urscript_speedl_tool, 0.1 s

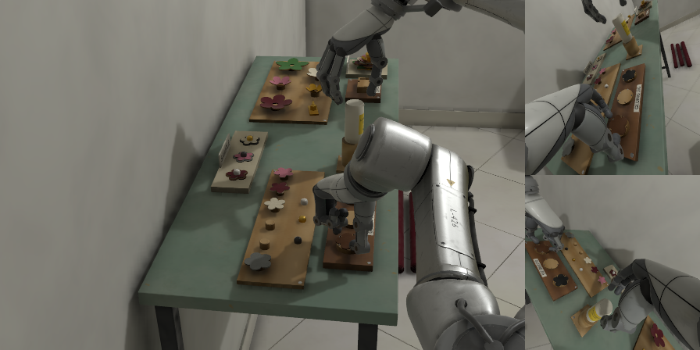R 143 491 1117, 0 100 0, -97 0 -26, 50, tips 13 18 134, 25 84 136, 6 84 135, -11 85 131. L 100 619 846, -3 100 -2, 47 0 -88, 20, tips 16 -26 122, 17 -76 123, 7 -48 74, -11 -45 66. Camera 645, -2 51 86, 100 5 0

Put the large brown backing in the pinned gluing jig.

speedl(in_tool([0.000, 0.000, 0.000, 0.00, 0.00, 0.00]), a=5) # right
rq_move(132) # right
set_thumb([0.000, 0.000, 0.000]) # right
set_index([0.000, 0.000, 0.000]) # right
set_middle([0.000, 0.000, 0.000]) # right
set_ring([0.000, 0.000, 0.000]) # right
speedl(in_tool([0.000, 0.000, 0.000, 0.00, 0.00, 0.00]), a=5) # left
rq_move(189) # left
set_thumb([0.000, 0.000, 0.000]) # left
set_index([0.000, 0.000, 0.000]) # left
set_middle([0.000, 0.001, 0.015]) # left
set_ring([0.000, 0.000, 0.000]) # left
